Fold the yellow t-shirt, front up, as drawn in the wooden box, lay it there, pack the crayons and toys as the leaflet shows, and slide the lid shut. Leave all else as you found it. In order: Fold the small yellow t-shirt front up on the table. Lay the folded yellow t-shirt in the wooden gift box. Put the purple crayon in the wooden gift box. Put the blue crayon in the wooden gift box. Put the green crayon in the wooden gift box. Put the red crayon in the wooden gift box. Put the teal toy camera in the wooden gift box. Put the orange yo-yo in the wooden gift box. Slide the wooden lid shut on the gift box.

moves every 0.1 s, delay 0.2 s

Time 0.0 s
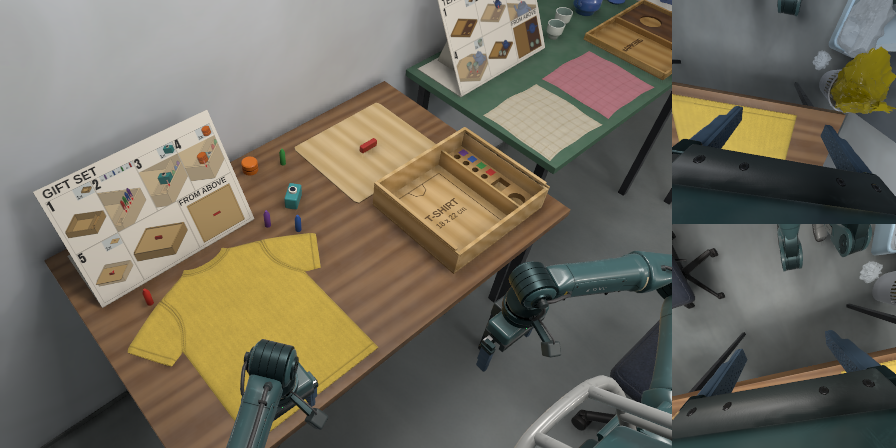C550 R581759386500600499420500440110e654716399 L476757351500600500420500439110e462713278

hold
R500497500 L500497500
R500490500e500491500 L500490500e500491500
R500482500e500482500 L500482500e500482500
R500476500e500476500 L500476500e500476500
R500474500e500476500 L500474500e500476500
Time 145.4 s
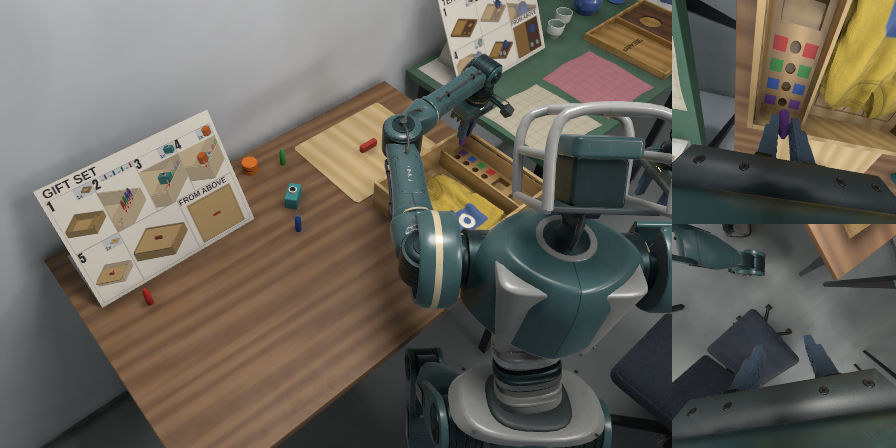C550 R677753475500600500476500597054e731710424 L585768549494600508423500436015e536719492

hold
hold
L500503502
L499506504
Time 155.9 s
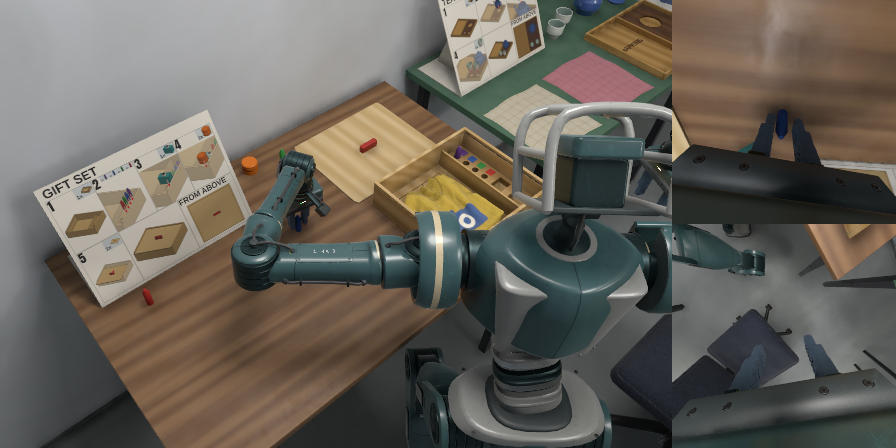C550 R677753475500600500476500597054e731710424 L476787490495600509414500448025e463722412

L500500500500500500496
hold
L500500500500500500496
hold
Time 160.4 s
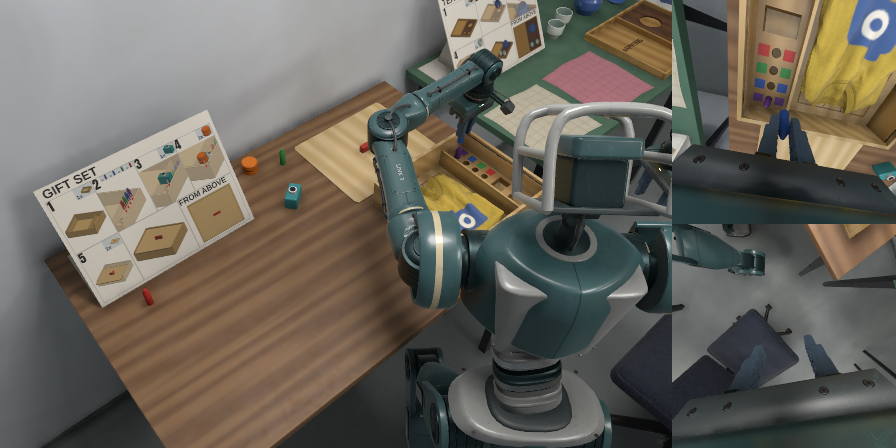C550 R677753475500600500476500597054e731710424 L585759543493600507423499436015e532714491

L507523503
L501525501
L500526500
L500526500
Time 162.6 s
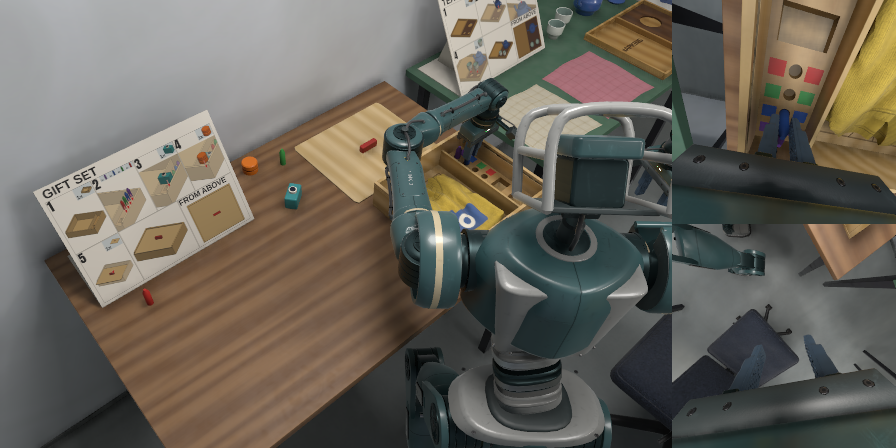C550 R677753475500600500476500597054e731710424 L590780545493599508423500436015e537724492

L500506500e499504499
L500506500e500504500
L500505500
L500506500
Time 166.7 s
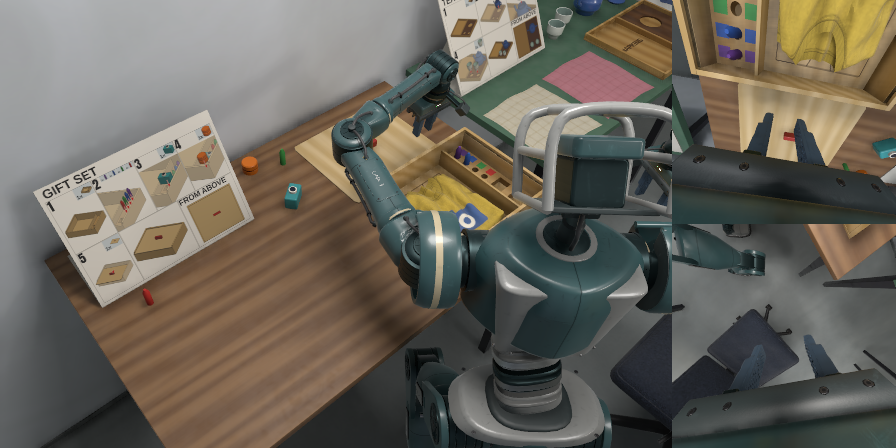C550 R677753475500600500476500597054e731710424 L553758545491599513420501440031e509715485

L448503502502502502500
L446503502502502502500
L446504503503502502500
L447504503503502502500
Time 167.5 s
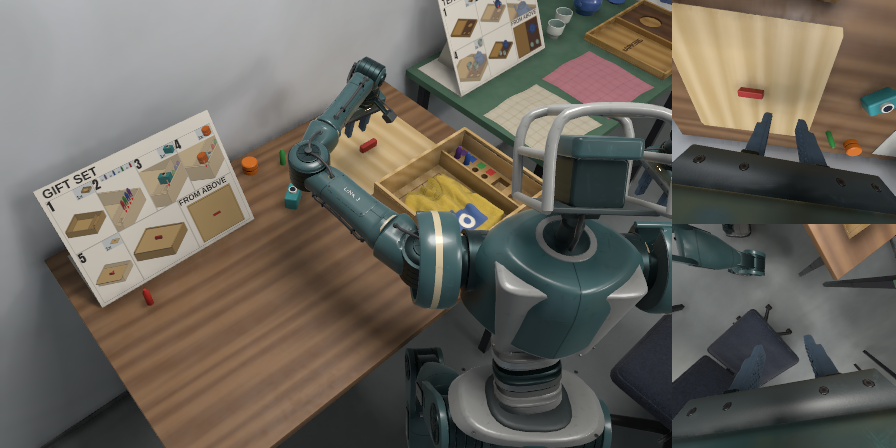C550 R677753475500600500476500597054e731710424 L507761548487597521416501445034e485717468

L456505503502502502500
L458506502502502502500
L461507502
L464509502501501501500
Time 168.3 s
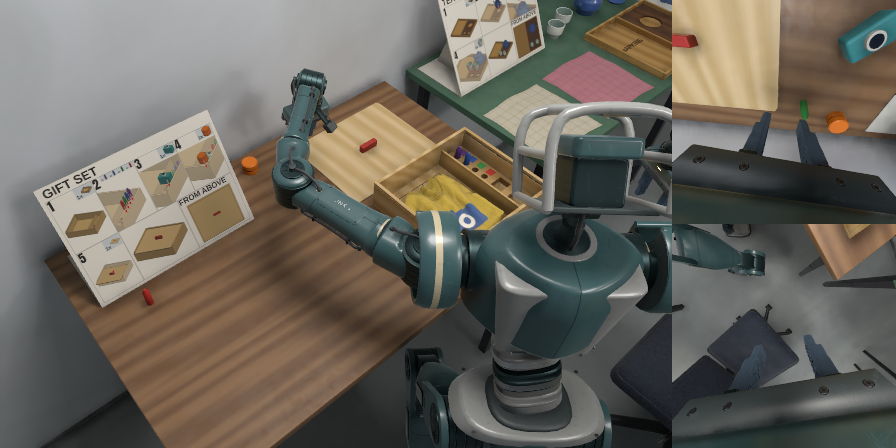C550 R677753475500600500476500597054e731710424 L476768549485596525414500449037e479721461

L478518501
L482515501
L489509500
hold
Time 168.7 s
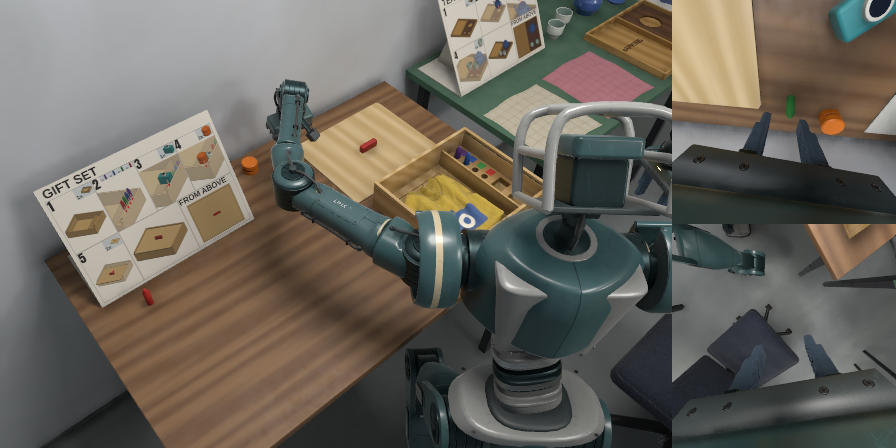C550 R677753475500600500476500597054e731710424 L465776550485596525414500448037e479723461

L500500500
hold
hold
L500504500
L500508500
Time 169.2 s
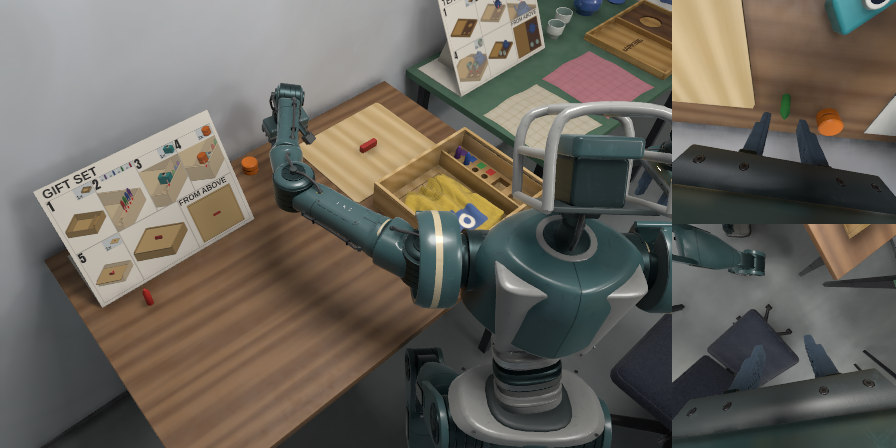C550 R677753475500600500476500597054e731710424 L464777550485596525414500448037e479724461

L500511500
L500512500
L500513500
L499514500
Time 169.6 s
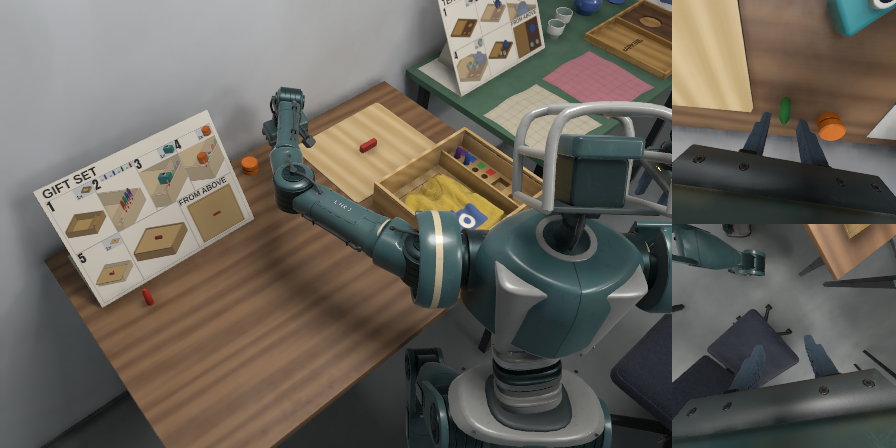C550 R677753475500600500476500597054e731710424 L464781550485596525414500448037e479725461

L499512501
L500509500
L501505500
L500502500
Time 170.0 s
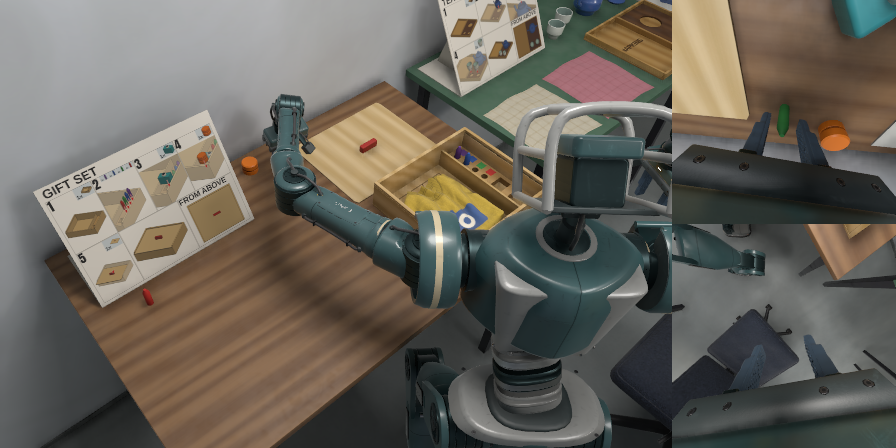C550 R677753475500600500476500597054e731710424 L464786550485596525414500448037e480727462

hold
L500500500500500500496
hold
L500500500500500500496
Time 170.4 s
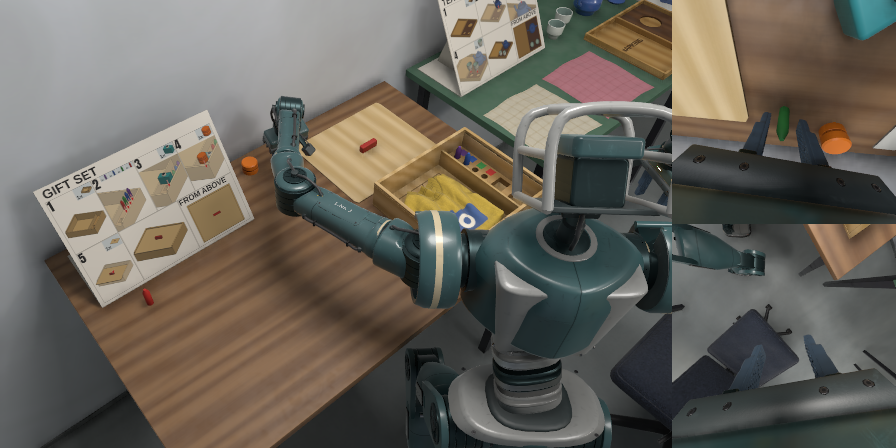C550 R677753475500600500476500597054e731710424 L463786550485596525414500448033e480727462

hold
L500500500500500500496
hold
L500500500500500500496
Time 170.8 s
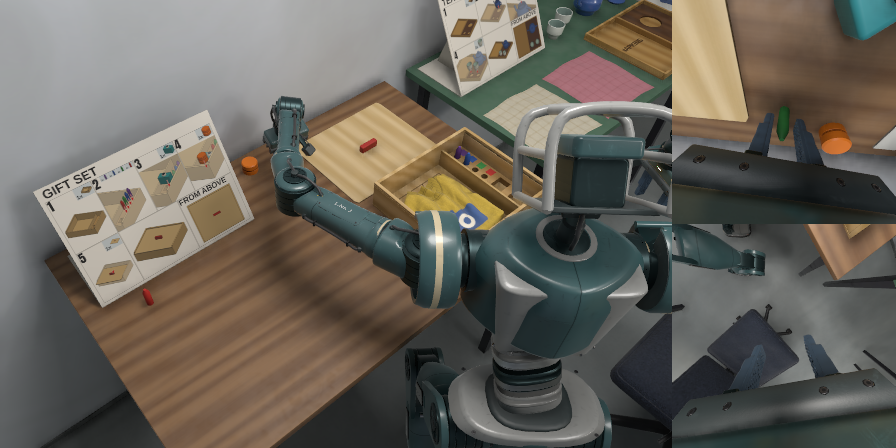C550 R677753475500600500476500597054e731710424 L463786550485596525414500448025e480727462

hold
L500500500500500500496
hold
L500500500500500500496
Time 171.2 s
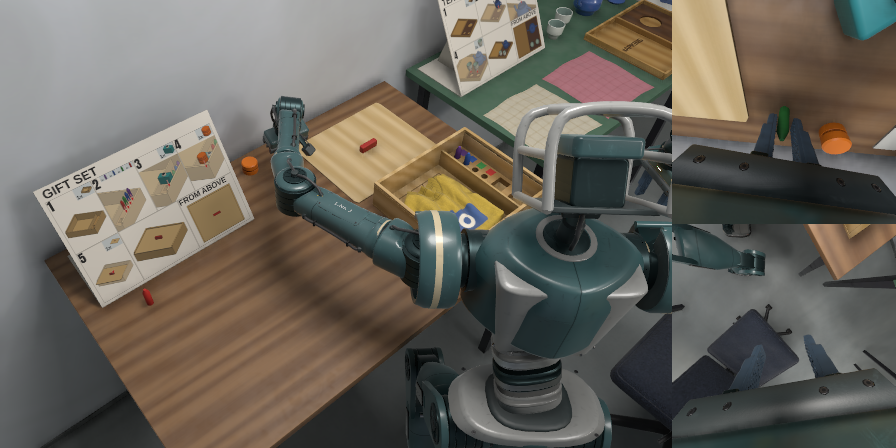C550 R677753475500600500476500597054e731710424 L464786550485596525414500448017e480728462

hold
L500500500500500500496
hold
L500500500500500500496
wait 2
L500490500
L500481500
L500475500
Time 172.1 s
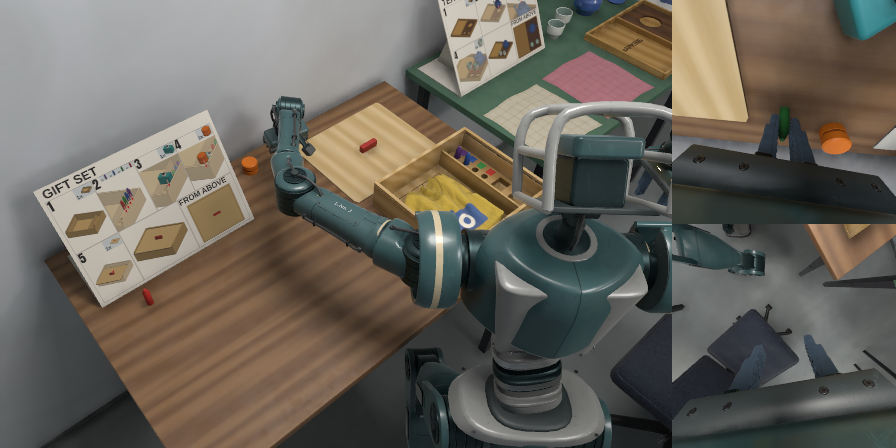C550 R677753475500600500476500597054e731710424 L464785550485596525414500448015e480727461

L500476500
L502474500
L505474500500499500500
L513472499e500486500
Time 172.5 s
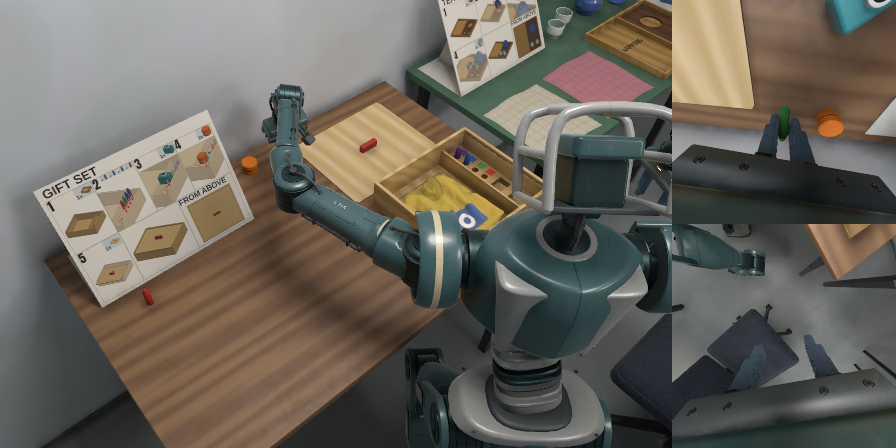C550 R677753475500600500476500597054e731710424 L464776550485596525414500448015e479725461

L521472498
L529474497500499500500
L533479497
L534486498500499500500
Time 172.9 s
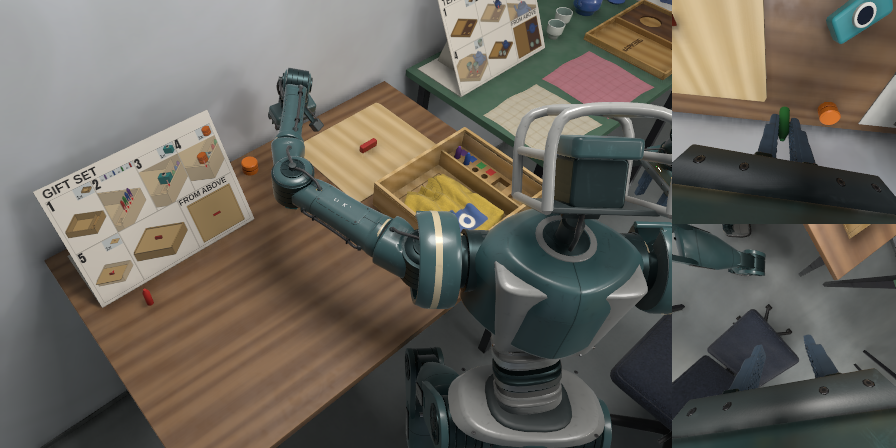C550 R677753475500600500476500597054e731710424 L472763549485595525415500447015e479719460

L535493498500499500500
L537496497500498500500
L539497497
L541497496500499500500e506494507
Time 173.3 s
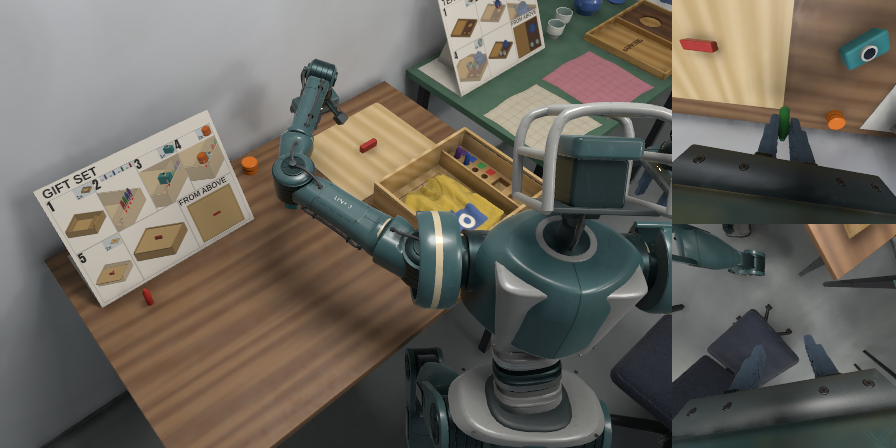C550 R677753475500600500476500597054e731710424 L487759548484595525416500446015e480718462

L543498496499499500500e508495509
L545497496500498499500e510497512
L547498496500498499500e511498512
L548498496e515497516
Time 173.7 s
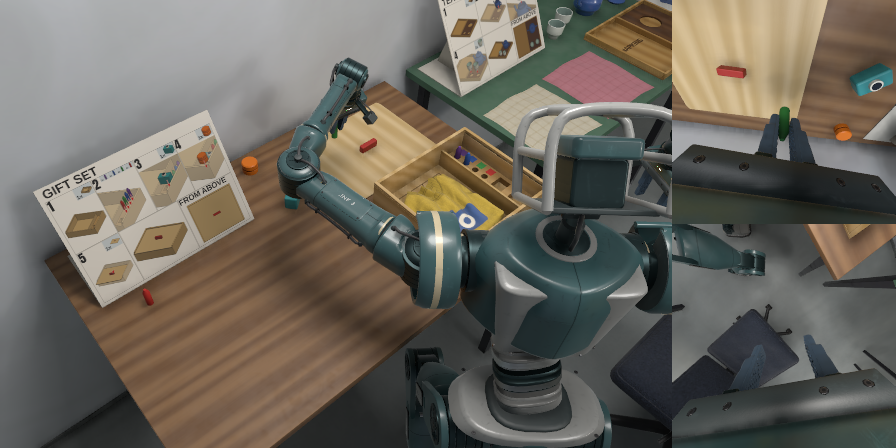C550 R677753475500600500476500597054e731710424 L502758547483595525417500444015e482716464

L550498496500499500500e517497517
L551498496500498500500e520495518
L552499495
L551498496500498499500
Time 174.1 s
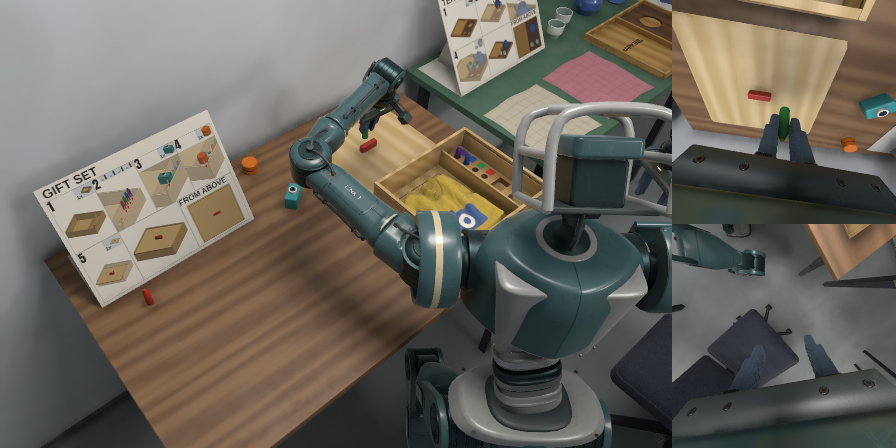C550 R677753475500600500476500597054e731710424 L522757545483595524418500442015e488715470

L551499496
L551499496500498500500
L550499495
L548499496500499499500e532495517
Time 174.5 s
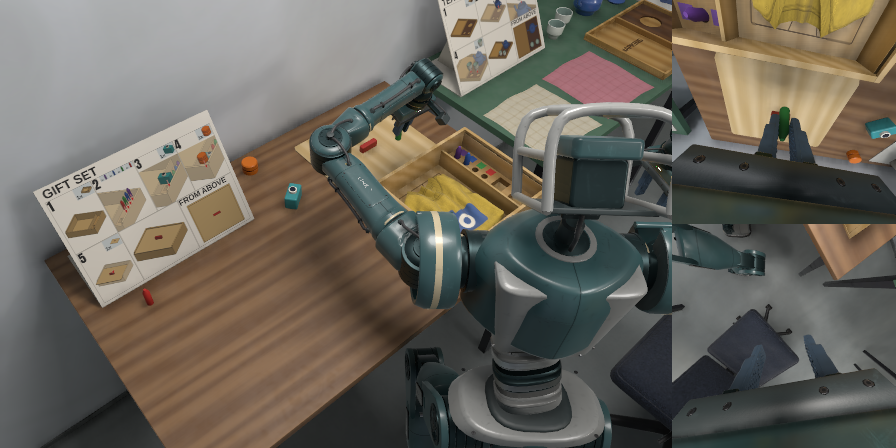C550 R677753475500600500476500597054e731710424 L544757543482595524420500440015e498714478

L547500496500498499500e531495514
L546500496e534496514
L544500496500499500500
L542500497500499500500
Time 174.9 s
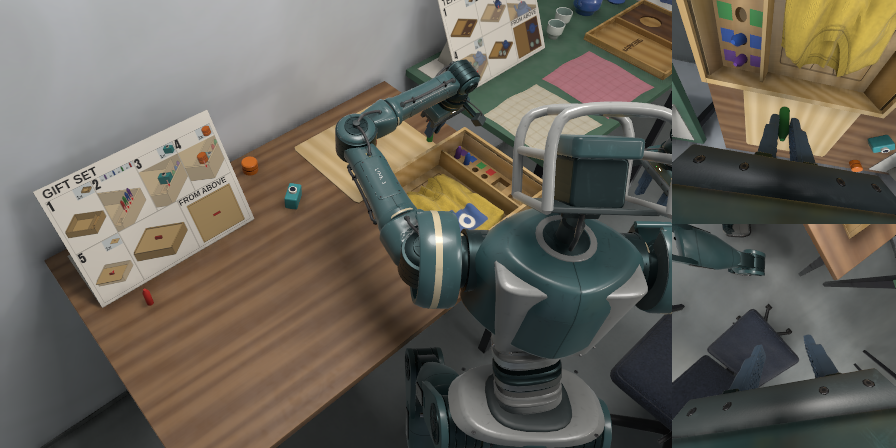C550 R677753475500600500476500597054e731710424 L564756541482595523422500438015e511712485

L539500497500499500500
L539503496500499500500
L538507496
L535514497
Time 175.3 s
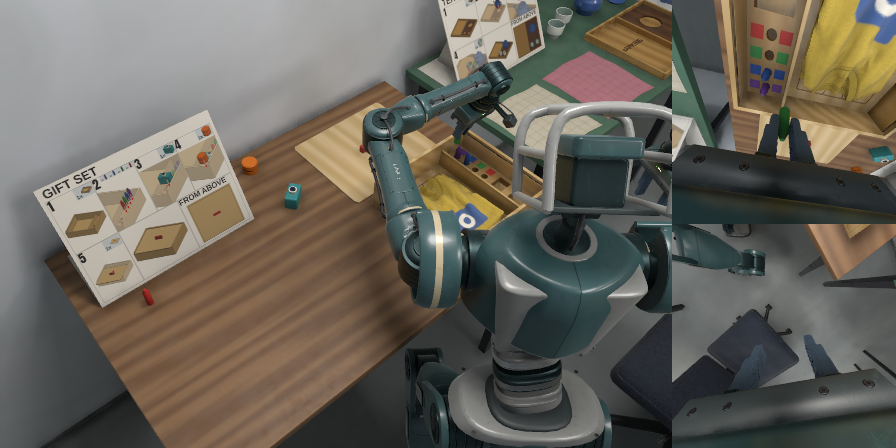C550 R677753475500600500476500597054e731710424 L581756540481595523423500437015e525712490

L529519498500500499500e525506503
L517522498
L507522499
L502524499
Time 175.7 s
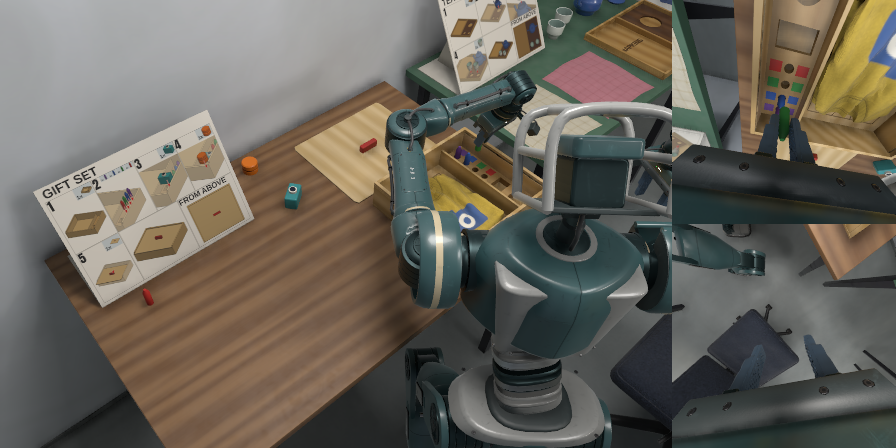C550 R677753475500600500476500597054e731710424 L594763539481595523423500436015e538714491

L500525500
L500526500
L499524500
L500515500
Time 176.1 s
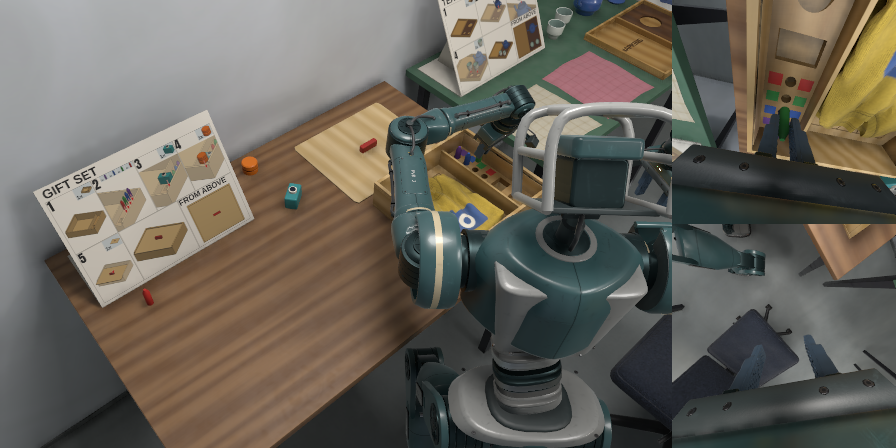C550 R677753475500600500476500597054e731710424 L595773538481596523423500436015e539719492

L500505500
hold
hold
hold
L500501500
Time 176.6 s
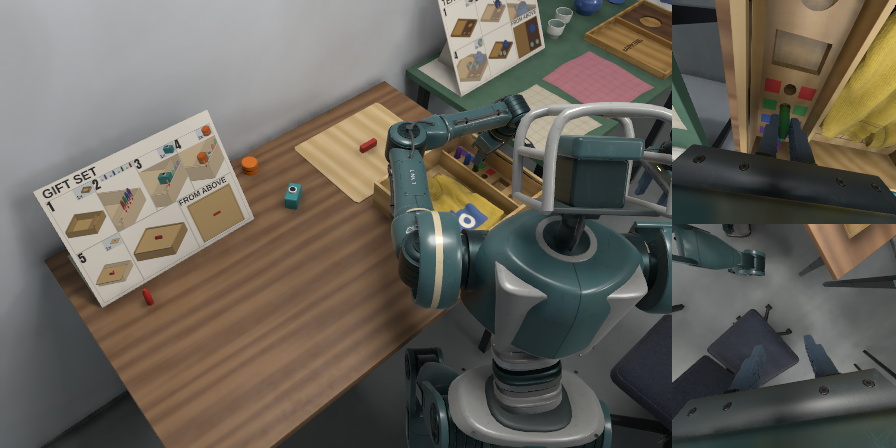C550 R677753475500600500476500597054e731710424 L595778539481596523423500436015e539723492

L501503499
hold
L501503500
L500503500
L500505500
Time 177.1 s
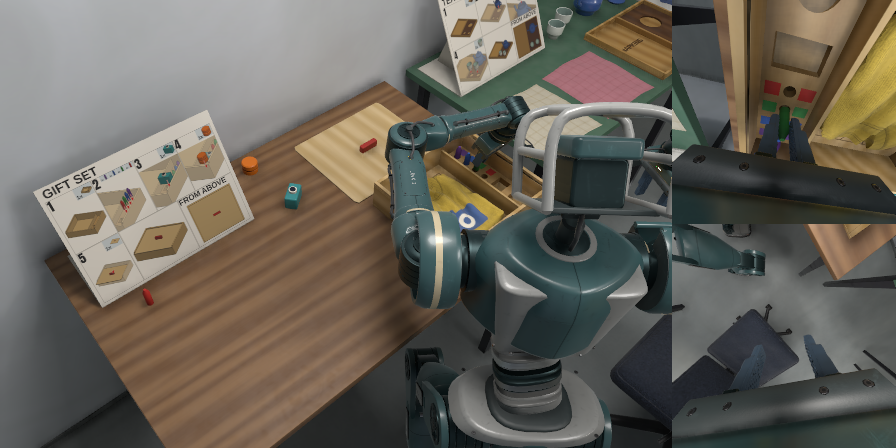C550 R677753475500600500476500597054e731710424 L596779538481596523423500436015e539723492

L500505500
L500506500
L500507499
L500506500
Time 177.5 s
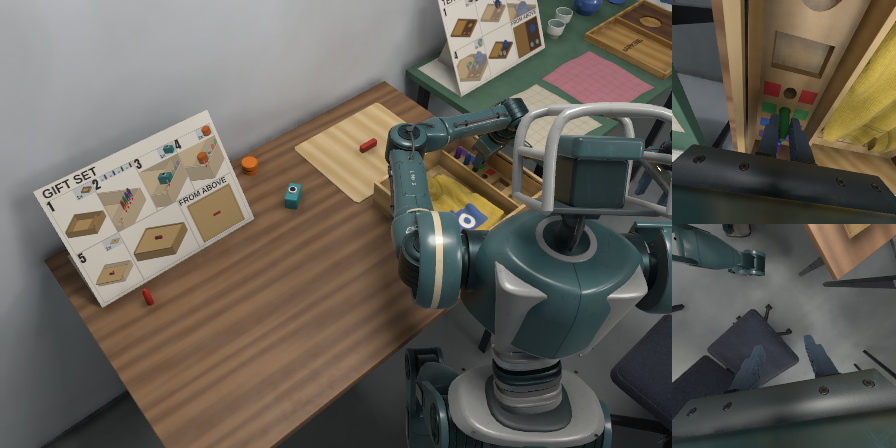C550 R677753475500600500476500597054e731710424 L596781538481595523423500436015e539725492

L500506500
L500505500
L500503500
hold
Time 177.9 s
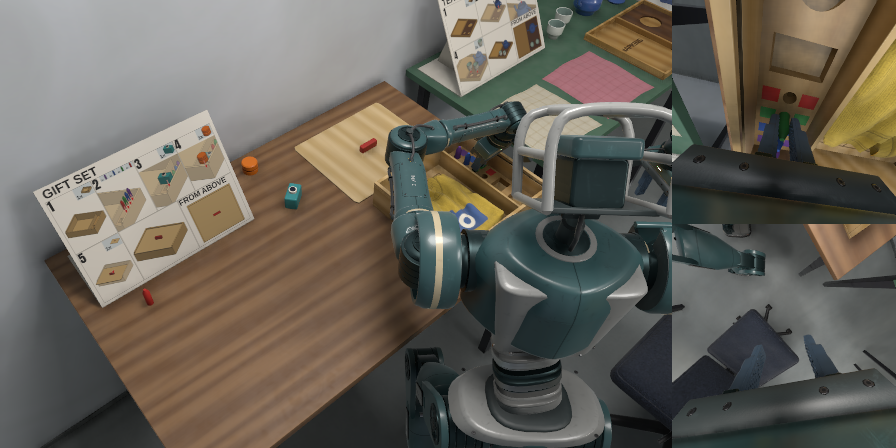C550 R677753475500600500476500597054e731710424 L595783538481595523423500436015e539726492

hold
hold
L500500500500500500511
hold
hold
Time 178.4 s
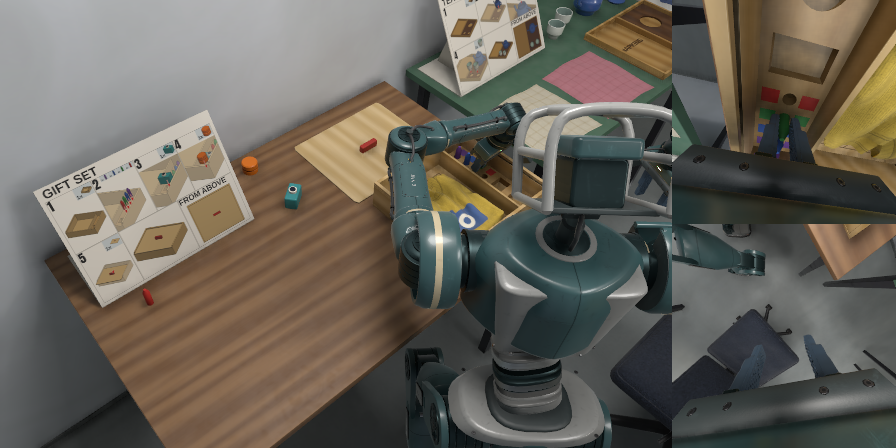C550 R677753475500600500476500597054e731710424 L595784538481595523423500436015e539726492

hold
hold
hold
hold
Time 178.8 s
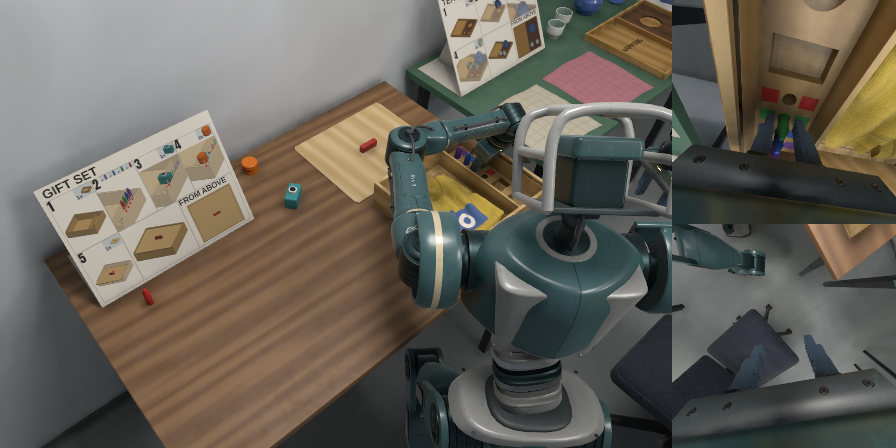C550 R677753475500600500476500597054e731710424 L595784538481595523423500436026e539726492

hold
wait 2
L500490500e499491500
L500478500
L500469500
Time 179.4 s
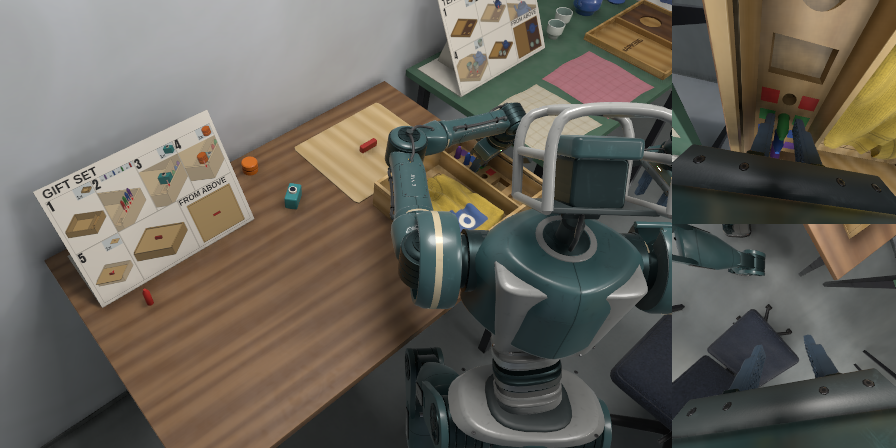C550 R677753475500600500476500597054e731710424 L595784538481596523423500436026e539725492

L500466500
L500468500
L500473500
L500484500
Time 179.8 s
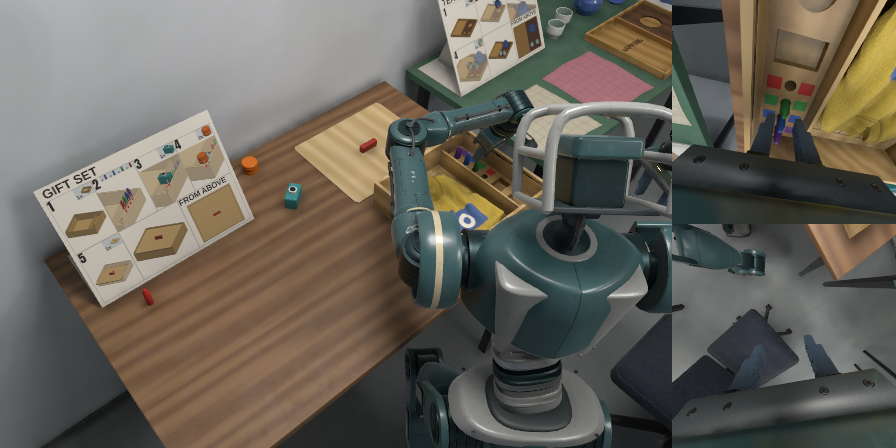C550 R677753475500600500476500597054e731710424 L596773538482596523423501436026e539720492

hold
hold
hold
L493494499
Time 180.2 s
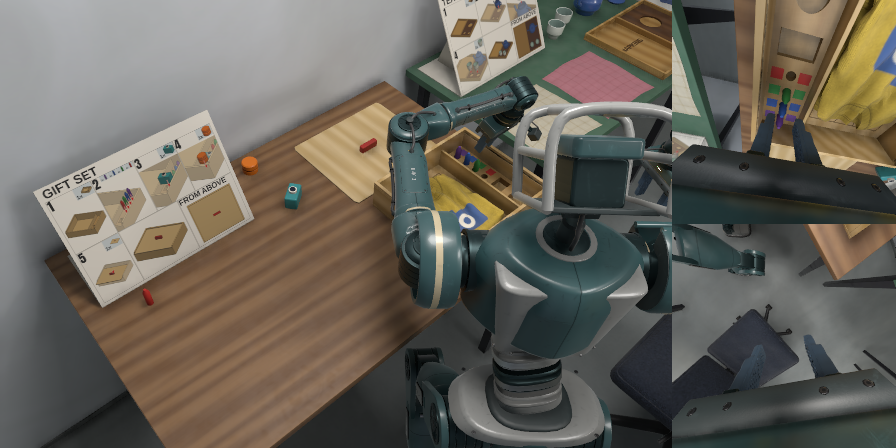C550 R677753475500600500476500597054e731710424 L596765538482596523423500436026e539717492

L486488497500500500503
L481483495
L481484494e481489497
L479489494
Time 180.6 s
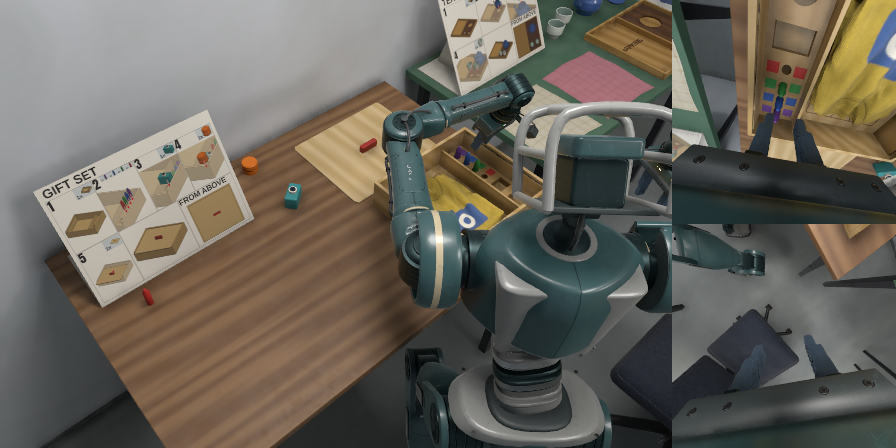C550 R677753475500600500476500597054e731710424 L591761537482596523423501436029e534715491

L477494492500499501500
L476498490499498500500
L475499490499498500500
L473500489500498500500
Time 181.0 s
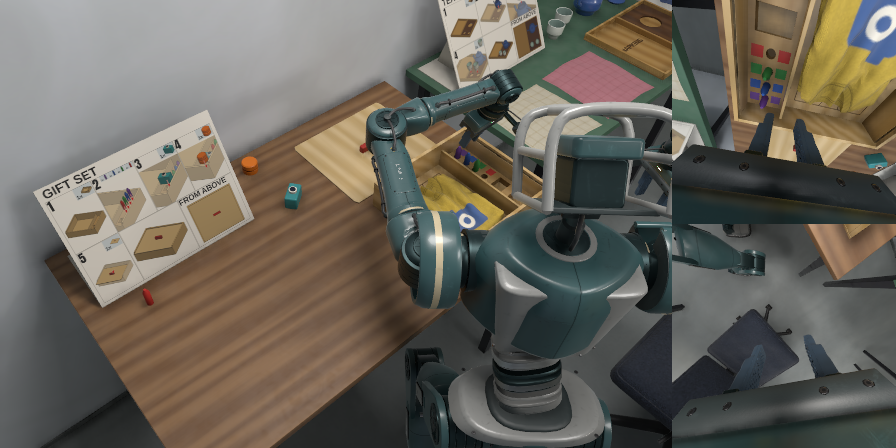C550 R677753475500600500476500597054e731710424 L582758534481596523424500435029e525713489

L472500487500498500503
L470500486500497500500
L469500485499497500500e469499487
L467501484499497500500e468499485
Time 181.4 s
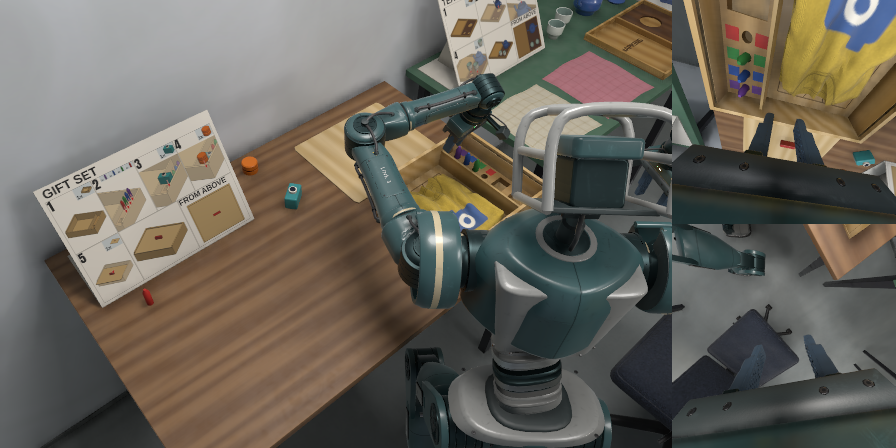C550 R677753475500600500476500597054e731710424 L572758529481596522425501434029e516713487

L466500484500497500503e468500483
L464500483500497500503e466502480
L463500482499497500500e467501478
L462500480499497500500
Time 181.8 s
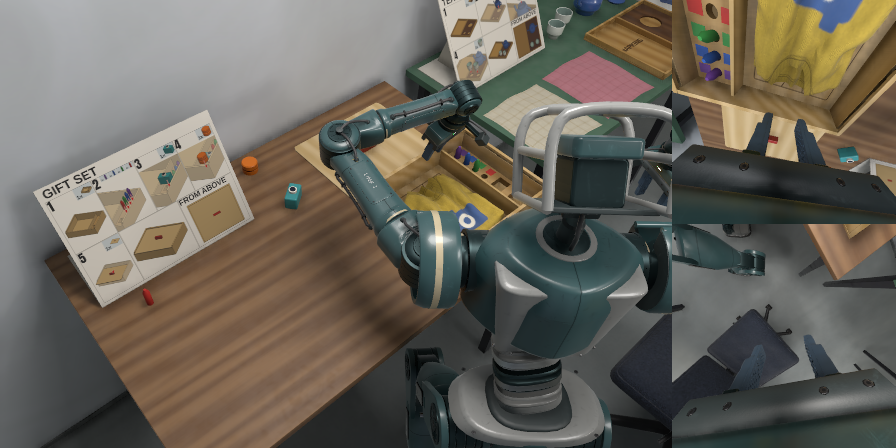C550 R677753475500600500476500597054e731710424 L556758522480596521429501430032e499713479

L460501479500497500500
L459501479500497500500
L459501478499497500500
L458500477499497500500
